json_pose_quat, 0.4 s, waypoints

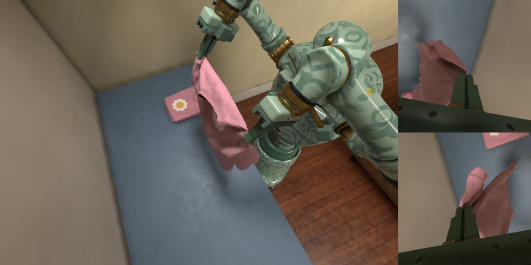R 523 -151 562, 53 1 -85, -85 1 -53, 3. L 526 158 555, 53 0 -85, 85 1 53, 2. Base. Camera 711 296 971, -16 -43 -89, -92 39 -2
{"right": {"position": [0.523, -0.151, 0.562], "rotation": [0.198, -0.676, 0.683, -0.192], "gripper": 0.003}, "left": {"position": [0.526, 0.158, 0.555], "rotation": [0.193, 0.676, 0.684, 0.194], "gripper": 0.002}, "base": [0.000, 0.000, 0.000]}

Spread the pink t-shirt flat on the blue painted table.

{"right": {"position": [0.524, -0.151, 0.563], "rotation": [0.199, -0.676, 0.683, -0.193], "gripper": 0.005}, "left": {"position": [0.526, 0.158, 0.556], "rotation": [0.194, 0.676, 0.683, 0.195], "gripper": 0.004}}
